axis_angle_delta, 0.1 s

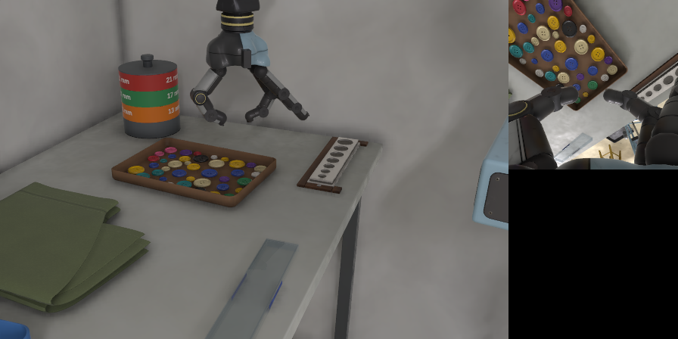R 653 -22 119, 1 0 -100, -66 -75 0, 37, tips 0 -34 158, 30 125 157, 0 26 160, -30 125 157. Base. Camera 108 836 479, 46 -78 -42, -86 -51 0

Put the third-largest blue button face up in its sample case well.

position: 0.0 0.0 0.0; rotation: -0.32 -0.69 0.65 0.1; gripper: 3.0; thumb: 0.0 0.5 0.0; index: 0.0 0.0 0.0; middle: 0.0 -0.1 -0.1; ring: 0.0 0.0 0.0
